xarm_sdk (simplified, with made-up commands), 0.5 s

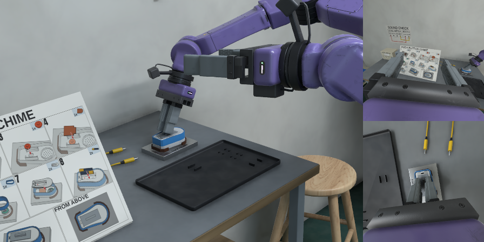R 663 -266 66, 27 37 -89, 80 -60 0, 14. L 472 325 426, 92 -39 -8, -40 -90 -17, 94. Base. Camera 375 1195 684, 15 -91 -37, -99 -15 -4
right.set_servo_cartesian([662.6, -266.4, 65.7, -179.8, -27.2, 53.0])
right.set_gripper_position(123)
left.set_servo_cartesian([472.3, 324.6, 425.8, -114.6, -79.3, -88.8])
left.set_gripper_position(850)
base.move(0.0, 0.0, 0.0)

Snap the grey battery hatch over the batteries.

right.set_servo_cartesian([651.8, -280.6, 138.3, -179.8, -27.2, 53.1])
right.set_gripper_position(607)
left.set_servo_cartesian([472.3, 324.6, 425.7, -114.6, -79.3, -88.8])
